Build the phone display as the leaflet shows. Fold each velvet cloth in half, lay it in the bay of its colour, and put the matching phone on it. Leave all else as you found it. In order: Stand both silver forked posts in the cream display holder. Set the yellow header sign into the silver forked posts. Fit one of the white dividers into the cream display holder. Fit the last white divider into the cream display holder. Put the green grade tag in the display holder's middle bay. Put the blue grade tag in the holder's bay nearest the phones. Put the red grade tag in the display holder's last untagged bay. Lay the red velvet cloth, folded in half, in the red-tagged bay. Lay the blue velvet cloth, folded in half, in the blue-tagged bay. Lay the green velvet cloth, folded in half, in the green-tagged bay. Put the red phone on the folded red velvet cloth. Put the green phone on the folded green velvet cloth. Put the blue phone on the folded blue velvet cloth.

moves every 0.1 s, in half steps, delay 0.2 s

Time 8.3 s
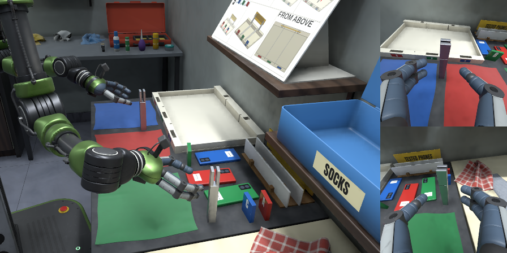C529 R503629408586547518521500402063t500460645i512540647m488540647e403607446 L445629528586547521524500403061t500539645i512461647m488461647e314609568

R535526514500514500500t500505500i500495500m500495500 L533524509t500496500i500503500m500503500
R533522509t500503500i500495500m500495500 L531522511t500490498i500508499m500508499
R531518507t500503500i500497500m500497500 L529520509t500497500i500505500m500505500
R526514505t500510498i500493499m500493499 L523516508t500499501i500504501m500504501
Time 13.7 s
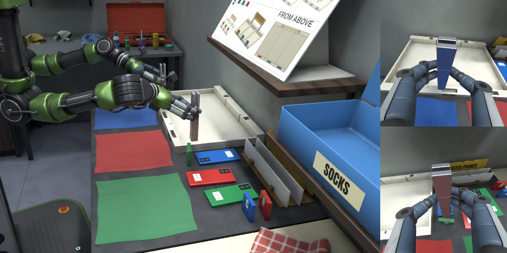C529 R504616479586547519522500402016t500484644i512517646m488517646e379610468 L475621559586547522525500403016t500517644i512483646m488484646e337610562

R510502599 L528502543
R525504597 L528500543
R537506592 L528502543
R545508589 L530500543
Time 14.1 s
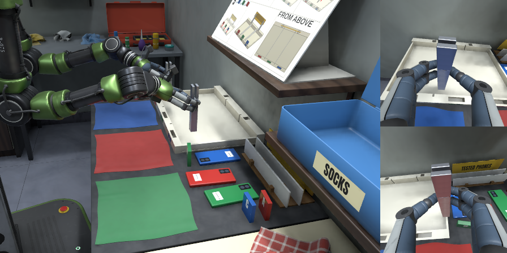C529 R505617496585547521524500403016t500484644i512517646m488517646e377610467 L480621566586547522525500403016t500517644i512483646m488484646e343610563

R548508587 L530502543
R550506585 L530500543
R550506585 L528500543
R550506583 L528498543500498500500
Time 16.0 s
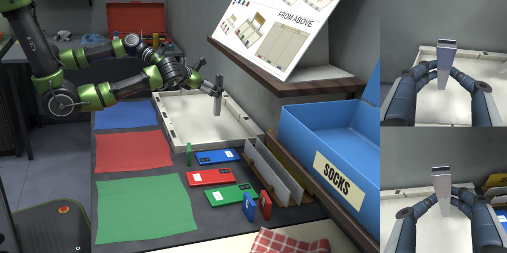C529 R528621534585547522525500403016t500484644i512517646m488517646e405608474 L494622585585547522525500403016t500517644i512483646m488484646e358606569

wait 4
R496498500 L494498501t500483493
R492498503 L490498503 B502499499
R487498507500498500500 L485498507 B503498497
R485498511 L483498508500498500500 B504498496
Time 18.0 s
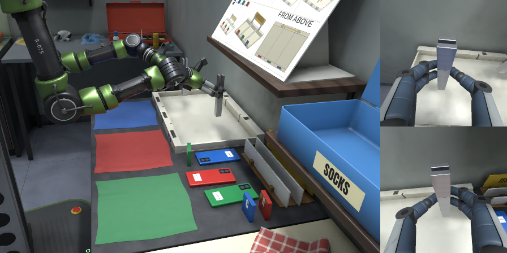C529 R529621533586547521524500403016t500483644i512517646m488517646e407610469 L496622584586547522525500403016t500517644i512484646m488484646e361609567

R448498539500492500500 L437498532500492500500 B514493487
R446498541500492500500 L436498534500492500500 B515492488
R446498539500494500500 L435498532500492500500 B515492488
R448500539500494500500 L437498530502494500500 B514492487
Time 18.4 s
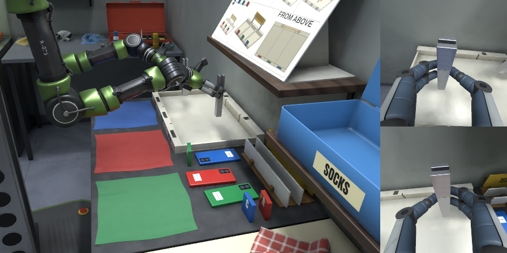C529 R529621533585547522525500403016t500483644i512517646m488517646e409610466 L496622584586547522525500403016t500517644i512484646m488484646e362610565

R448498539500492500500 L437498530502494500500 B514492487
R448496539 L437498530500494498500 B515492488
R450498537500494500500 L439498530500492500500 B514493488
R452498537500494500500 L441500530500492500500 B513493488
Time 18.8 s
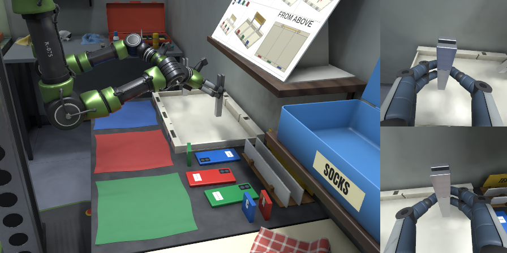C529 R529621533585547522524500403016t500483644i512517646m488517646e411610463 L496622584586547522524500403016t500517644i512484646m488484646e363611562

R452498535502492500500 L443498528 B513493489
R454498534 L445498527500494500500 B512493489
R459498532500494500500 L447498525500494500500 B511494490
R461498530500494498500 L451498523500494500500 B511494491
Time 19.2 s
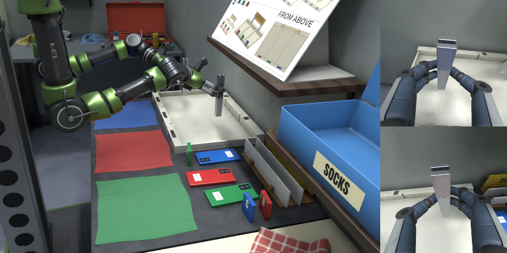C529 R529621533585547522525500403016t500483644i512517646m488517646e413611459 L496622584586547522525500403016t500517644i512484646m488484646e364610558

R463498526 L454498522 B510495491
R465500525500496500500 L460500520500496500500 B509495492
R468498521500496500500 L462498518500496500500 B508496493
R472498519500496500500 L466498515500496500500 B507496494
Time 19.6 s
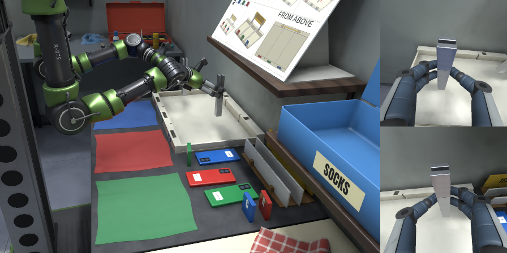C529 R529621533586547521524500403016t500483644i512517646m488517646e415611456 L496622584586547521525500403016t500517644i512484646m488484646e365609554

R476498516500496500500 L473498513500496500500 B506497495
R481496514 L477498510 B504498496
R485498511 L483498508 B503499497
L487498505 B502499498
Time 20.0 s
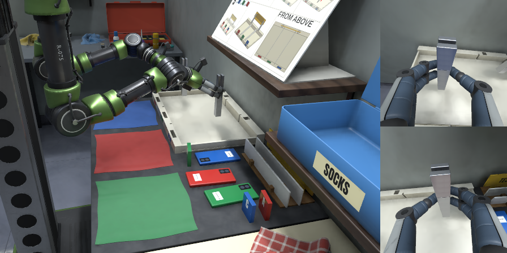C529 R529621533585547522525500403016t500483644i512517646m488517646e417611454 L495622584585547522525500403016t500517644i512484646m488484646e367608551

R494498503 L492498503
hold
hold
hold
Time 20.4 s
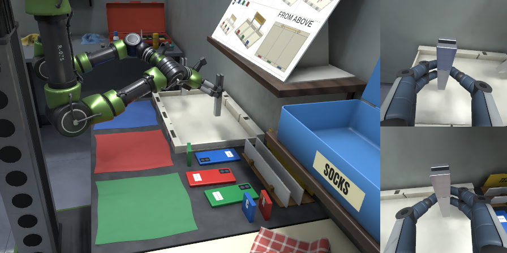C529 R528621533586547522525500403016t500483644i512517646m488517646e417611453 L495622584586547522525500403016t500517644i512484646m488484646e367608550

R498498500
hold
Lt500483494m500518492
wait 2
R504498500 L506498501
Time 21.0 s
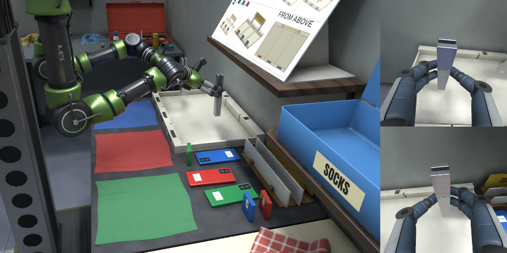C529 R528621534585547522525500403016t500483644i512517646m488517646e417611453 L494622585585547522525500403016t500517644i512484646m488484646e367608550

R510500501 L516498504
R518500504 L531500507
R525502507 L543500510
R533502509 L555500514
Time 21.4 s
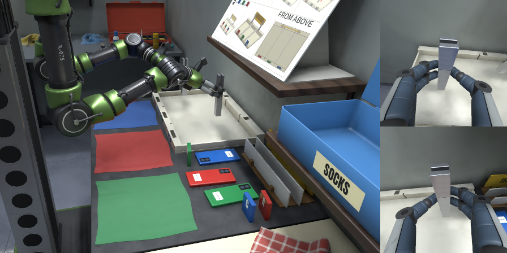C529 R529621534586547522525500403016t500483644i512517646m488517646e418611454 L496622585585547522525500403016t500518645i512484646m488484646e368608550

R541502510 L567500517
R545502511 L573500517
R547502511t500517494 L576500520
R547504511500498500500 L576500520
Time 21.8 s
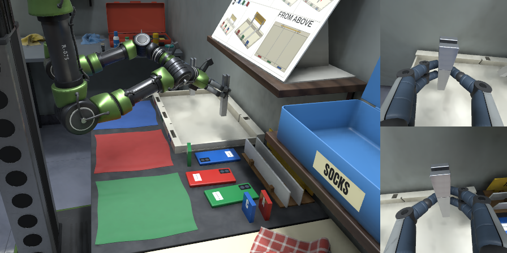C529 R535622535586547522525500403016t500483644i512517646m488517646e422611457 L506623587585547522525500403016t500518645i512484646m488484646e375610555

R545502511 L577500518
R545502511 L577500518
R545502511 L575500517
R547504511 L574500519t500482492m500516493
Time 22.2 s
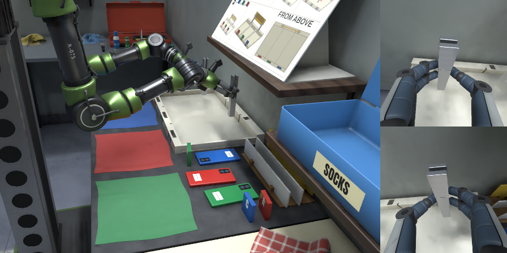C529 R543623537585547522525500403016t500482645i512516646m488516645e428610461 L519623591585547522525500403016t500518645i512484646m488484646e387611561

R547504511 L575500517
R543504510 L571500517
R537506510 L563502514
R529506507 L551504513
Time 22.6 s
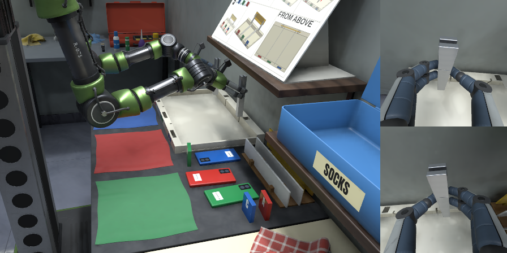C529 R552624539585547522526500403016t500482645i512515646m488516645e435609464 L532624594585547522525500403016t500517644i512484646m488484646e399609565

R523506506 L541506510
R518504504t500519492i500483492m500484494 L531506507
R512504503 L522506504
R508502501 L512502503
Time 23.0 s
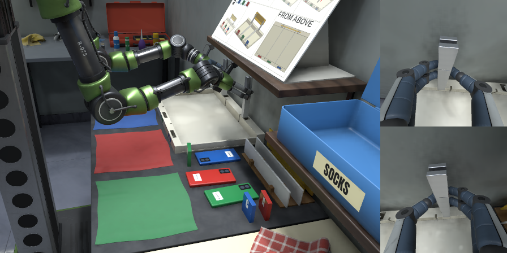C529 R557625541585547522526500403016t500482645i512515646m488516645e439607467 L541625596586547522525500403016t500517644i512484646m488484646e408607569

hold
L500498500
hold
hold
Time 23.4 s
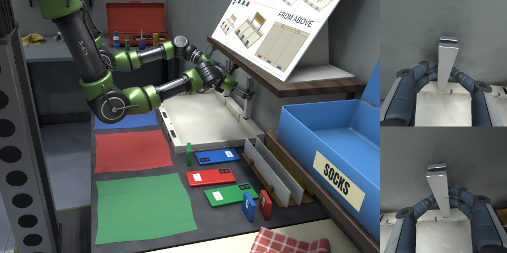C529 R559626541585547522526500403016t500482645i512515646m488516646e441607468 L544626597585547522525500403016t500517644i512484646m488484646e411607570

R498500498 L498500500
R498502498502500500500
R498504498 L500504502
R498506496504498500500 L500504502502498498500
L500504502
R498502498 L498504500
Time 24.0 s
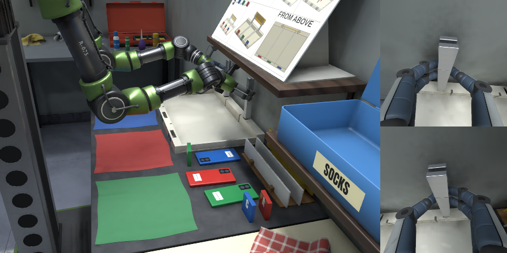C529 R559626541585547523526501403016t500482645i512515646m488516646e441607468 L544626597585547522525500403016t500517644i512484646m488484646e411607570

R498500498
hold
hold
hold
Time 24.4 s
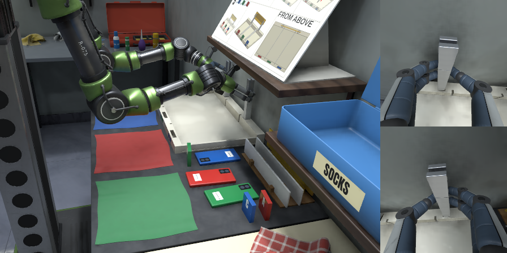C529 R559627541585547524526502404016t500482645i512515646m488516646e441607467 L544627597586546523526500403016t500517644i512484646m488484646e411607570

R498498500 L498498498
L496498496
hold
R498500500
R498502500 L498500498
R498504500 L498502498
L498504498
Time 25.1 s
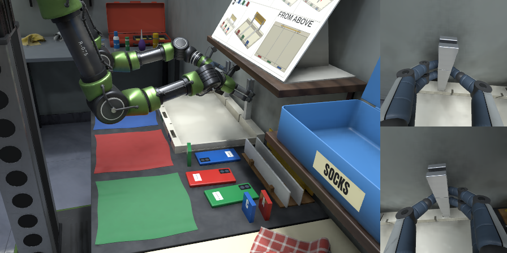C529 R559627541585547524526502404016t500482645i512515645m488516646e441607467 L544627597586546523526500403016t500517644i512484646m488484646e411607570

R498506500 L498504498
R498508500t500520491i500484493m500485494 L500504500
R498510498 L500504500
R498510498
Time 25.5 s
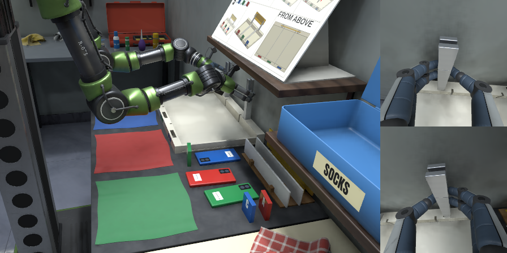C529 R559627541585547524526502404016t500482645i512515645m488516646e441607467 L543628597586546523526500403016t500517644i512484646m488484646e411607570

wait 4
L500500498
hold
hold
hold
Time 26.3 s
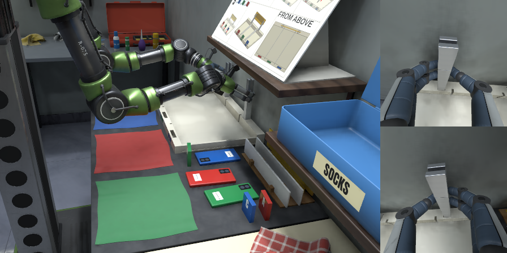C529 R559628541585546524526502404016t500482645i512515645m488516646e441607467 L544629597586546523526500403016t500517644i512484646m488484646e411607570

R498502498
R498496498
hold
R498496500
hold
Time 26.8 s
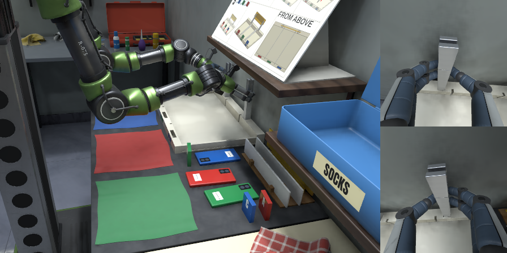C529 R559628541585547524526502404016t500482645i512516645m488516646e441607467 L544629597586546523526500403016t500517644i512484646m488484646e411607570

R496496500
hold
R498502498
hold
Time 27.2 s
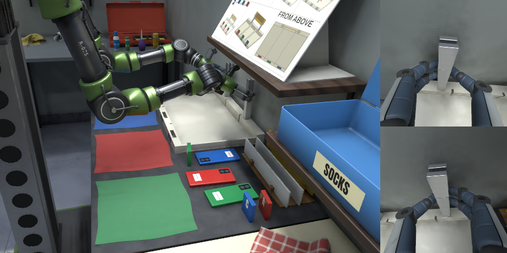C529 R558627541585547524526502404016t500482645i512516645m488516646e441607467 L544629597586546523526500403016t500517644i512484646m488484646e411607570

R498504500
R498502500
R498502500
hold
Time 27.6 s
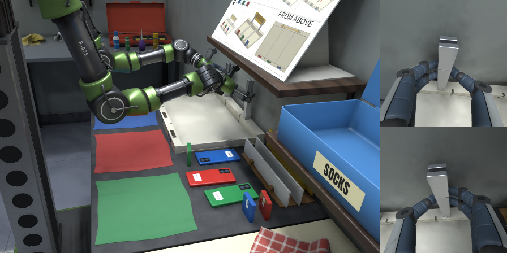C529 R559628541585547524526502404016t500482645i512516645m488516646e441607467 L544629597586546523526500403016t500517644i512484646m488484646e411607570

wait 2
R498504498 L498502498
R498508498 L498506498
R498510498 L498508498
R498510500 L498510498
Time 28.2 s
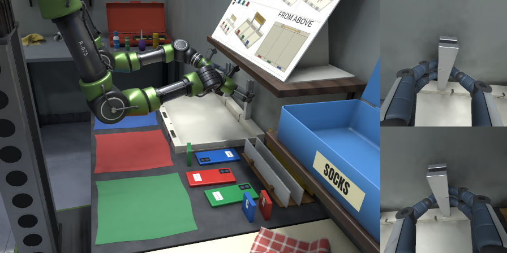C529 R559629541585547524526502404016t500482645i512516645m488516646e441607467 L544629597586546523526500403016t500517644i512484646m488484646e411607570

R498510500 L498510500
R498510500 L498510500
R498510500 L498510500
R498512498 L498510498i500517493m500515494
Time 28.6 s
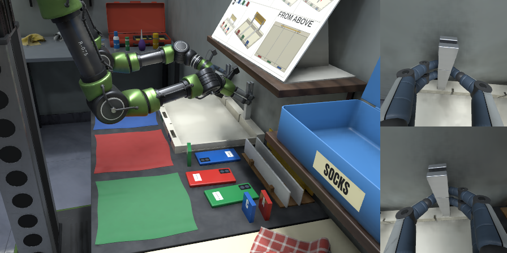C529 R559631541585547524526502404016t500482645i512516645m488516646e441607467 L544631597586546523526500403016t500517644i512484646m488484646e411607570

R498512498t500520491i500485494 L498510498
R498512498 L498510498
R498510500 L498510500
R498510500 L498510500
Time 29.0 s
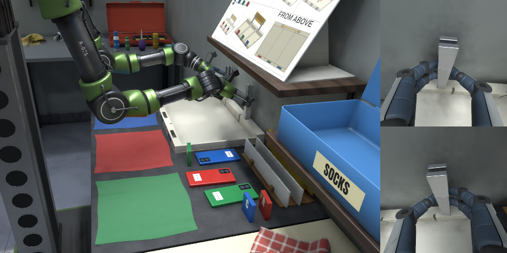C529 R559633541585547524526502404016t500482645i512516645m488516646e441607467 L544633597586546523526500403016t500517644i512484646m488484646e411607570

hold
hold
hold
hold
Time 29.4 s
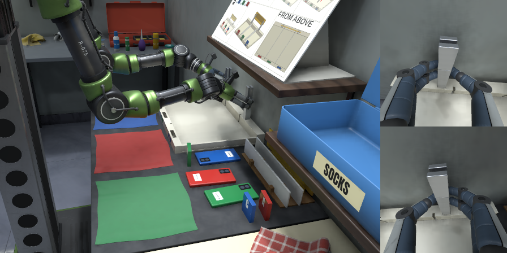C529 R559635541585547524526502404016t500483645i512516646m488516646e441607467 L544635597586546523526500403016t500517644i512484646m488484646e411607570

R498502498 L498502498
R498506498 L498506498
R498508500 L498508498
R498508500 L498508500
R498508500 L498506500
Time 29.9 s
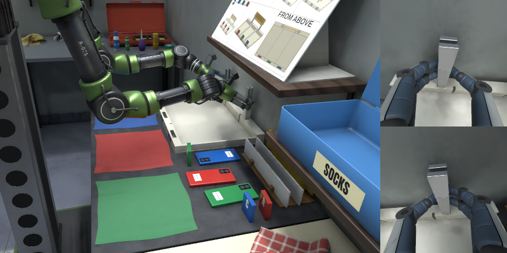C529 R559636541585547524526502404016t500483645i512516646m488516646e441607467 L544636597586546523526500403016t500517644i512484646m488484646e411607570

R496508500 L498510500
hold
hold
R498508500
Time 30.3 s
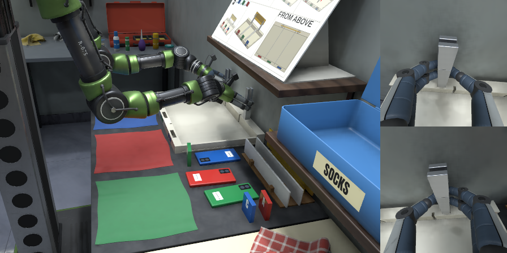C529 R559636541585546524526502404016t500483645i512516646m488516646e441607467 L544636597586546523526501403016t500517644i512484646m488484646e411607570

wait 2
R498504498 L496504498
R498498498 L496500498
R498494498 L498496498
R496492500 L498492498
R496492500
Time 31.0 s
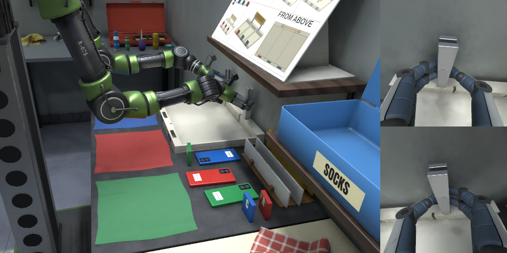C529 R559636541585547524526502404016t500483645i512516646m488516646e441607467 L544636597586546523526501403016t500517644i512484646m488484646e411607570

hold
hold
hold
hold
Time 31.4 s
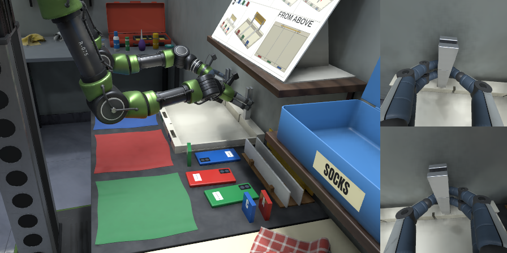C529 R559636541585547524526502404016t500483645i512516646m488516646e441607467 L544636597586546523526500403016t500517644i512484646m488484646e411607570

R500500498 L498500500
R500502498 L498504500
R498504498 L498506500
R498504500
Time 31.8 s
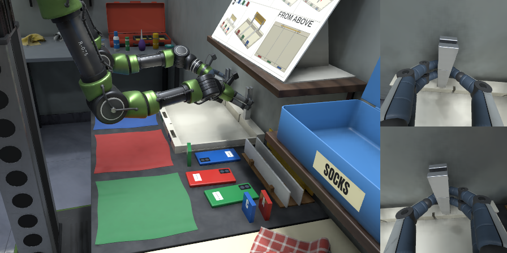C529 R559636541585547524526502404016t500483645i512516646m488516646e441607467 L544636597586546523526500403016t500517644i512484646m488484646e411607570

hold
R498500500
hold
hold
Rt500510496i500492497m500492497 Lt500491497i500509497m500508498
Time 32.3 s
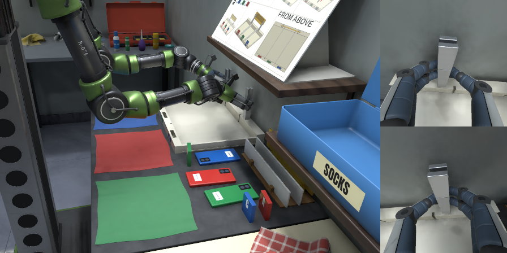C529 R559636541585547524526502404016t500483645i512516646m488516646e441607467 L544636597586546523526500403016t500517644i512484646m488484646e411607570

Rt500501500i500499500m500499500 Lt500501500i500501500m500501500
Rt500499500i500501500m500501500 Lt500501500i500499500m500499500
Rt500498500i500502500m500502500 Lt500502500i500497500m500497500
Rt500497500i500503500m500504500 Lt500503500i500496500m500496500
Rt500492500i500508500m500509500 Lt500508500i500491500m500491500
Rt500486500i500514500m500514500 Lt500513500i500486500m500487500
Lm500489500
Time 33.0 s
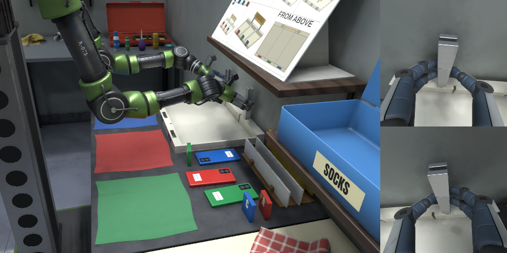C529 R559637541585547524526502404022t500480645i512519646m488519646e441607467 L544637597586546523526500403023t500521645i512481646m488481646e411607570

Rt500493500m500507500 Lm500493500
Ri500503500
Lt500501500
Lm500499500
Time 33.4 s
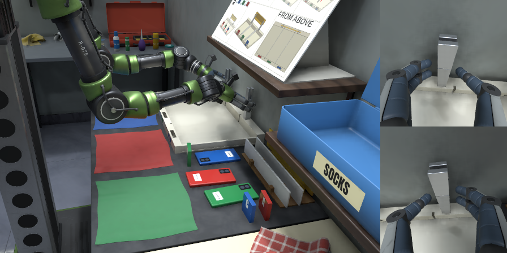C529 R558636541585547524526502404048t500467645i512532646m488532646e441607467 L544637597586546523526500403047t500533645i512468646m488469646e411607570

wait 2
R486496497t500499500i500502500m500501500 L486494495t500501500i500499500m500498500
R473492491t500497500i500504500m500503500 L473492491t500503500i500497500m500497500
R453488485 L453488485
R438482478t500496500i500504500m500504500 L440484478t500505500i500496500m500496500
R432480455t500496500i500504500m500504500 L434482457
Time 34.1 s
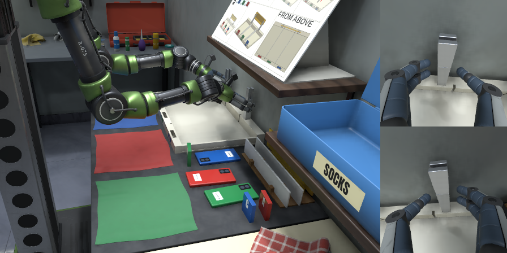C529 R557636541585547524526502404051t500465645i512534646m488533646e439607467 L542636596586546523526500403051t500535645i512466646m488466646e409607569

R438482432t500496500i500504500m500504500 L440480434
R463486408t500496500m500504500 L465486410
R489490392t500496500i500504500m500504500 L490490395i500499500m500499500
R507494386 L509496388
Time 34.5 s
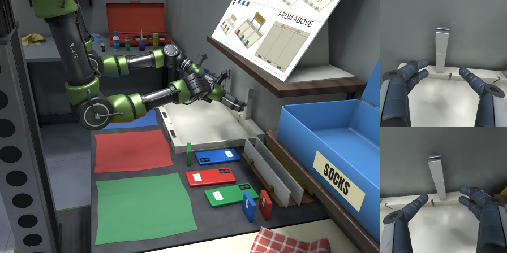C529 R547633535585547524526502404060t500461645i512538646m488538646e429610461 L532634590586546523526500403059t500539645i512463646m488463646e399610565

R518496383t500497500i500503500m500503500 L519496385
R522498384500500498500 L521498386t500500501
R524500384502498496500i500502500m500502500 L521496386498502498500t500501501i500499501m500499501
R528502384503496494500 L523498386498504496500i500499500
